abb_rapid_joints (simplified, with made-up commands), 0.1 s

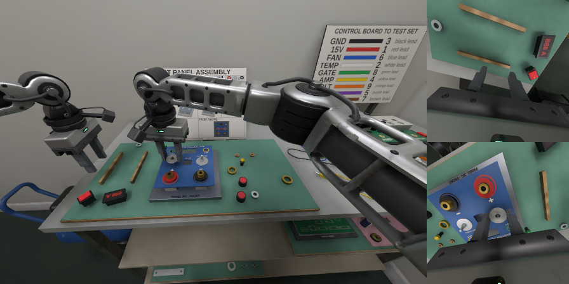R joints 95 -8 -87 64 -86 94 -99, 447 107 83, 0 0 -100, 16 99 0, 36. L joints 113 63 -111 100 -80 88 -50, 441 326 80, 0 0 -100, -100 -7 0, 47. Torso joints 329. Base. Camera 127 -4 376, 80 -3 -60, -4 -100 0
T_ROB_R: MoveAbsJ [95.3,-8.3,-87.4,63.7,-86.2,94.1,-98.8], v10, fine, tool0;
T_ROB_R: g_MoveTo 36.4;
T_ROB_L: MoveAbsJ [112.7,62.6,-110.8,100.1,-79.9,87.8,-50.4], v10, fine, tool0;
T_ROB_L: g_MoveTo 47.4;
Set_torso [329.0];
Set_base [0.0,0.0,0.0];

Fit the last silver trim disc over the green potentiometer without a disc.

T_ROB_R: MoveAbsJ [94.8,-8.1,-87.7,63.9,-86.5,93.6,-98.7], v40, fine, tool0;
T_ROB_R: g_MoveTo 28.0;
